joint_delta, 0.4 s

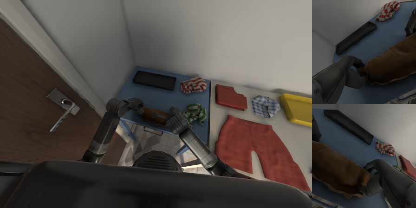R joints 9 13 -45 122 -15 -93 58, 361 -53 785, 3 10 -99, 98 -21 1, 31, tips 15 24 124, 24 70 125, 6 71 125, -10 40 65, -21 39 59. L joints 3 15 -15 120 15 -78 12, 402 145 784, -1 -10 -99, -98 21 -1, 0, tips 17 -45 119, 23 -61 123, 6 -60 122, -10 -40 61, -21 -39 56. Torso joints 295. Base. Head 5 55. Camera 80 7 1373, 54 5 -84, 9 -100 0

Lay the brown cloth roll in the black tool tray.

R499500500499501501501488t500508499i500496499m500496499r500500496l501501497 L498499499497498505500509t498510505i500501501m500499502r500500497l500499497 B500500500
